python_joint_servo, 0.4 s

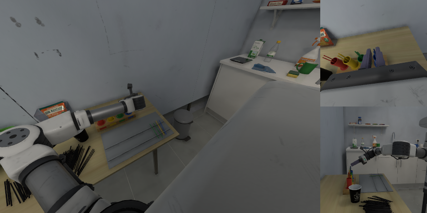R joints -25 100 95 116 146 84 83, 805 -252 153, 88 -5 -46, -6 -100 0, 13. Torso joints 519. Base. Camera 234 -56 570, 58 -50 -64, -66 -75 0
arm.servo_j([-0.428, 1.754, 1.664, 2.031, 2.544, 1.459, 1.449])
arm.gripper.move(0.013)
torso.move(0.519)
base.move(0.000, 0.000, 0.000)

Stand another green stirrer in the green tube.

arm.servo_j([-0.422, 1.775, 1.544, 1.987, 2.181, 1.475, 1.607])
